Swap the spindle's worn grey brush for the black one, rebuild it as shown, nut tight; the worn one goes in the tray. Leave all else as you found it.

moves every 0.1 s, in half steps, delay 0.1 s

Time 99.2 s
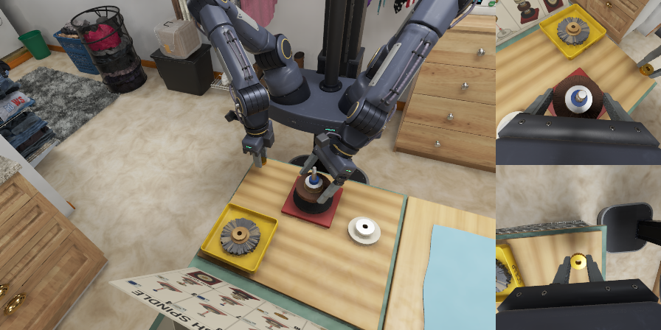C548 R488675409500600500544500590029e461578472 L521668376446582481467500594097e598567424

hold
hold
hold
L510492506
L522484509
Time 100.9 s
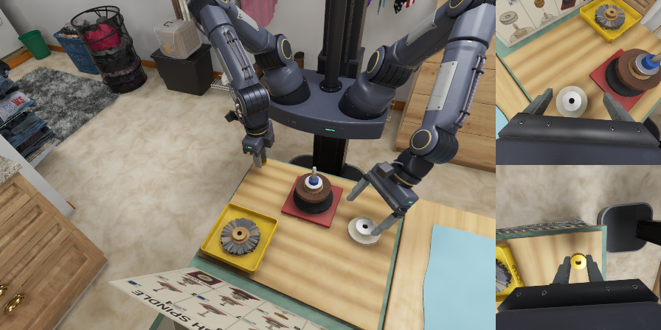C548 R488675409500600500544500590029e461578472 L550672350445582482468500595098e611575415

L504514492
hold
hold
hold
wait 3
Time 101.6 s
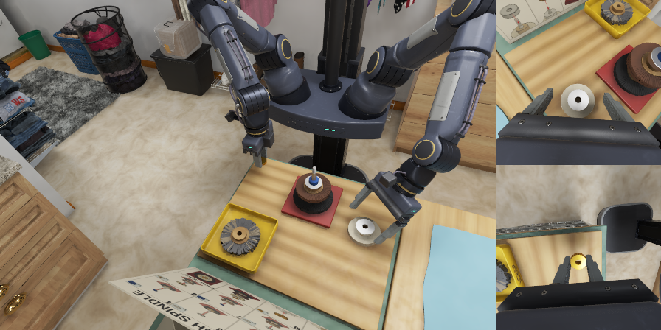C548 R488675409500600500544500590029e461578472 L551674349446582481467500594098e611576414

L498498502
hold
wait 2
L500512504
L500524504
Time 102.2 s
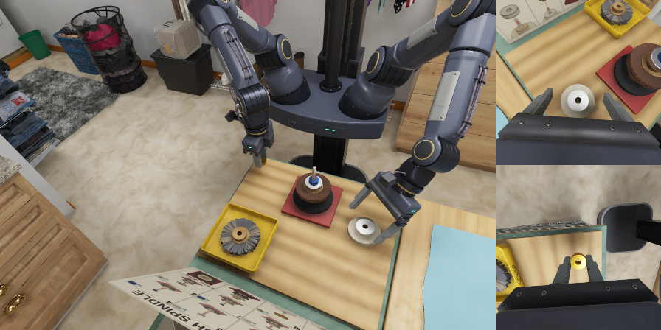C548 R488675409500600500544500590029e461578472 L551675349446582481467500594098e611576414

L500536504
L500536502
L500534502
L500524502
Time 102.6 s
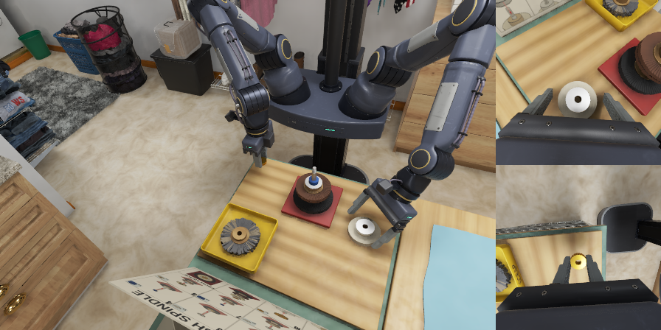C548 R488675409500600500544500590029e461578472 L551682349446582481467500595098e611580410

L502514502
hold
L500498502
L500498502500500500470
hold
L500498502
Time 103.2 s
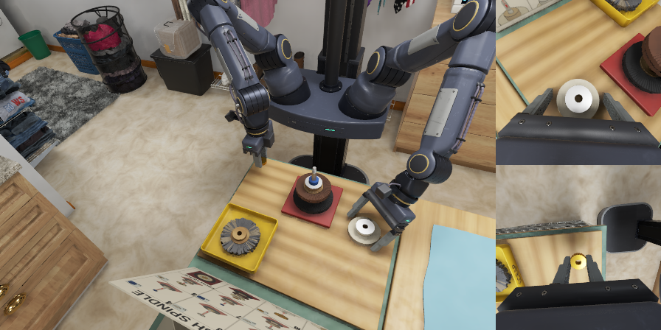C548 R488675409500600500544500590029e461578472 L551684349446582481467500594098e612581409

hold
hold
hold
hold
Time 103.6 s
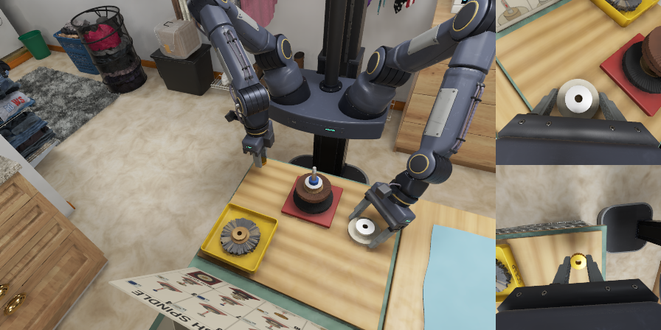C548 R488675409500600500544500590029e461578472 L551684349446582481467500594079e612581409

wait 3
L500490502
L500480502
L498462504
L496448506e501476524
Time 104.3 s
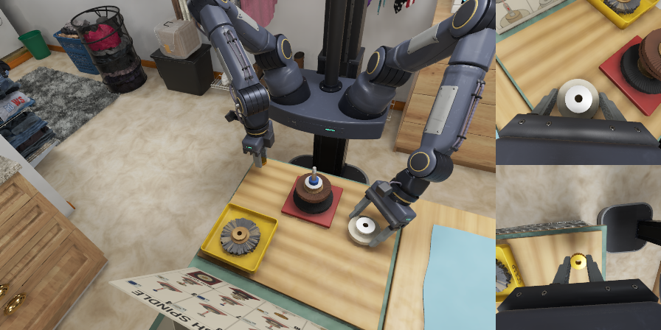C548 R488675409500600500544500590029e461578472 L551682349446582481467500594079e611580409

L487432515
L479422523
L467410533
L458408540
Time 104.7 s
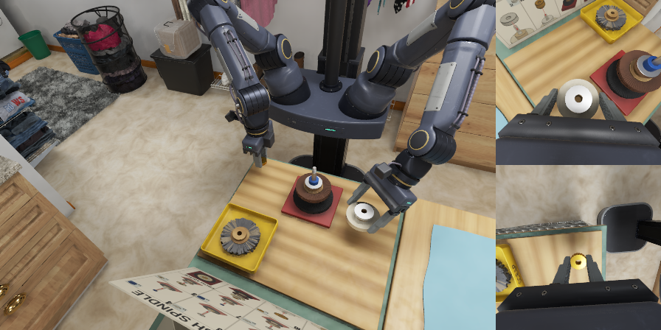C548 R488675409500600500544500590029e461577472 L548667352446582481467500594079e611573417

L454404544
L454406546
L454418546
L450432548
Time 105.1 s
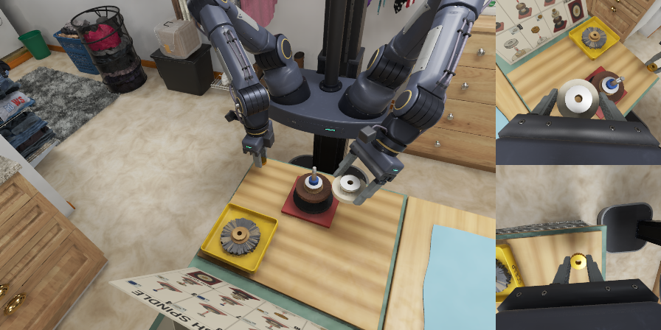C548 R488675409500600500544500590029e461578472 L537647362446582481467500594079e608564432

L448456548
L448472550
L454488546
L458498540
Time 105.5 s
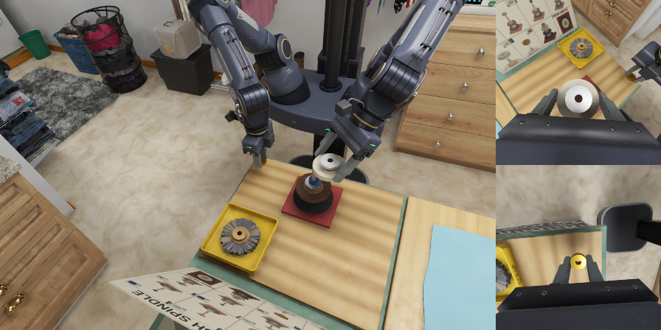C548 R488675409500600500544500590029e461578472 L527640371446582481467500594079e607561436

L469510531
L479520521
L489522514
L498518506
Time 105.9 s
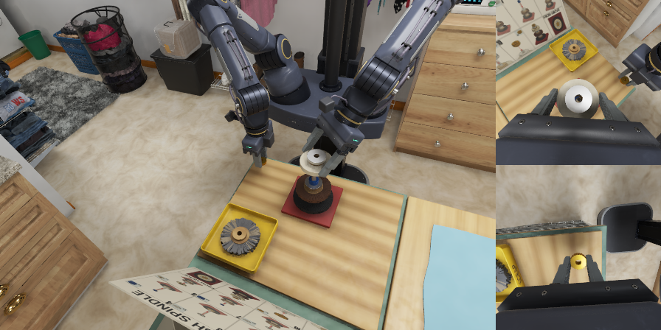C548 R488675409500600500544500590029e461578472 L522644376446582481467500594079e604561436

L502510504
hold
L500498502
hold
hold
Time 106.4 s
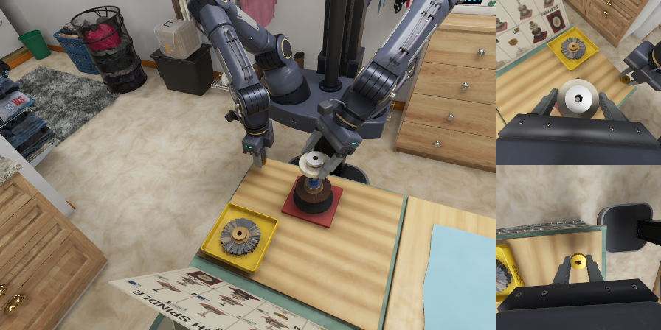C548 R488675409500600500544500590029e461578472 L521645376446582481467500595079e604561435

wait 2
L500500502
L500504502
L500508502
L502510502
L502510502
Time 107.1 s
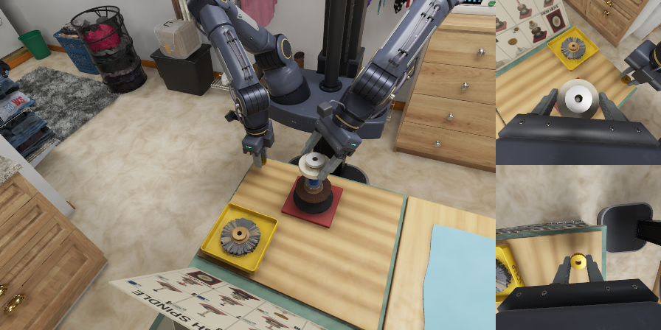C548 R488675409500600500544500590029e461578472 L521646376446582481467500594079e604561435

L500510502
L500510502
L500510502
L502510502
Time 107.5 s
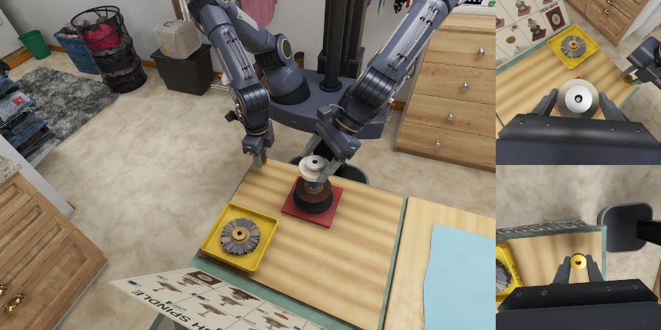C548 R488675409500600500544500590029e461578472 L521649376446582481467500594079e603562434

L500510502
L500508502
hold
L502500502
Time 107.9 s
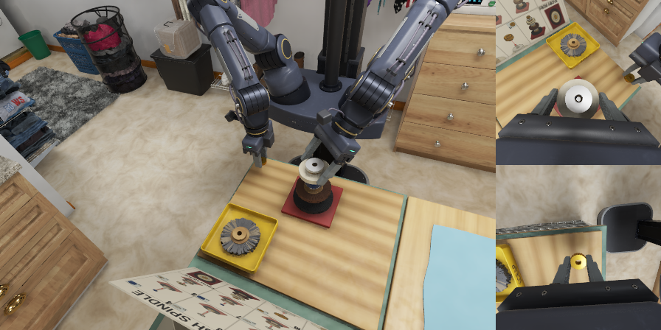C548 R488675409500600500544500590029e461578472 L521651376446582481467500595079e603562432

hold
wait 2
L500506502
L500514502
L500522502
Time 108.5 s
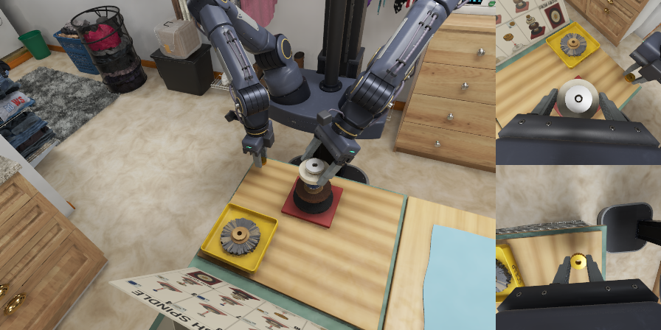C548 R488675409500600500544500590029e461578472 L521652376446582481467500595079e603562432

L500522502
L502520502
L502512502500500500519
L502506502
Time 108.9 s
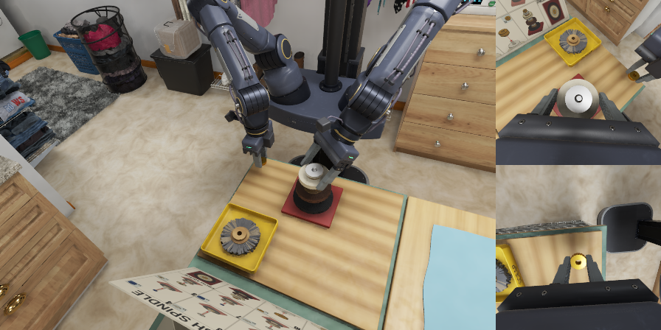C548 R488675409500600500544500590029e461578472 L521657376446582481467500595079e601564430

hold
hold
L500498502
hold
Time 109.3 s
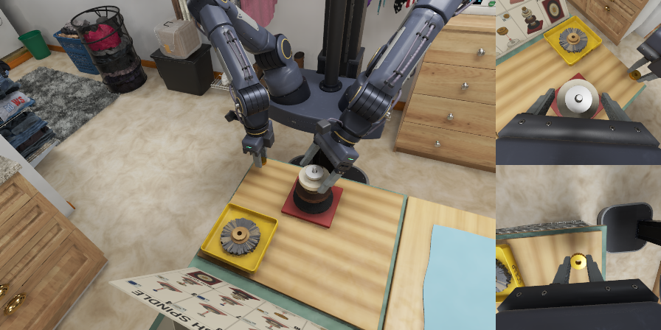C548 R488675409500600500544500590029e461578472 L521657376446582481467500594098e601564429

hold
hold
R502488500500494500500 L508490504
R506476498500488500500 L518480509
R510456494500476500500 L537464516
